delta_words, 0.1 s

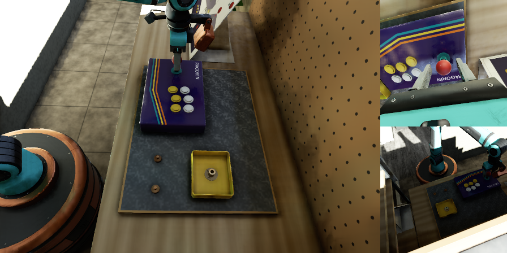R -8 488 603, 0 100 0, -4 0 100, 60. Camera 600, 6 83 56, 100 -8 0

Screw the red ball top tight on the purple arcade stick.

R right 1 up 9 tipaway 1 ccw 2 tipright 1
